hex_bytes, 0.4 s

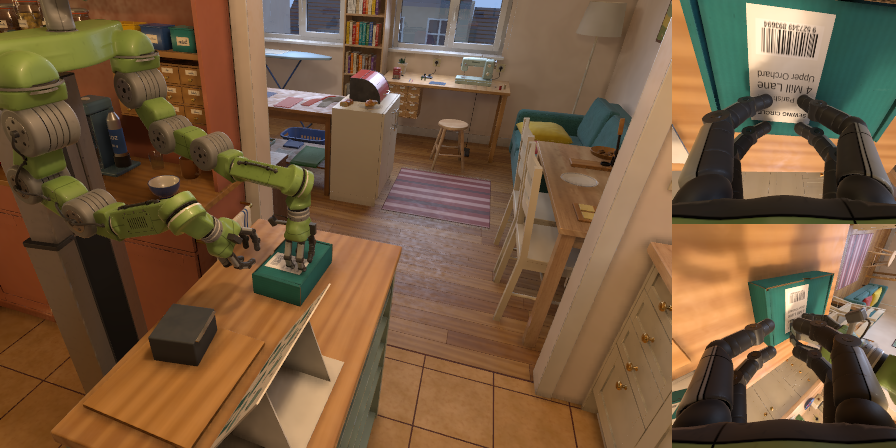R -208 630 906, 39 75 53, 26 -64 72, 19, tips 18 -17 146, 18 18 147, -18 18 146, -18 -18 147. L -80 724 1003, 3 100 -1, 32 0 95, 26, tips 19 22 146, 18 -21 146, -18 -23 147, -18 21 146. Base. Camera 808, 2 51 86, 100 -3 0

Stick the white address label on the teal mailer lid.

7E07CE7C78257FD7E8D8C8008008008008008008008008008008008009287FF78F800800800CC47FF8058018007FE7F98008177FD8008017FE800800800
